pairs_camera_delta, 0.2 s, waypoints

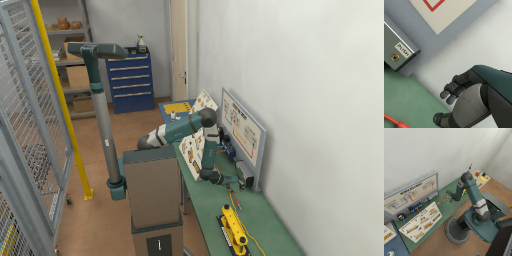R 266 369 1539, 42 81 40, 90 -42 -9, 26, tips 15 26 124, 24 67 125, 7 67 125. Base. Camera 1234, 0 -86 -52

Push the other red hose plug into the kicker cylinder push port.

position x=+2 y=+3 z=+1 rotation rx=+0.0 ry=-0.5 rz=+0.9 grip=-1 thumb thumb_x=+0 thumb_y=+0 thumb_z=+0 index index_x=+0 index_y=+0 index_z=+0 middle middle_x=+0 middle_y=+1 middle_z=+0 | base forward=+0 left=+0 turn_left=+0.0
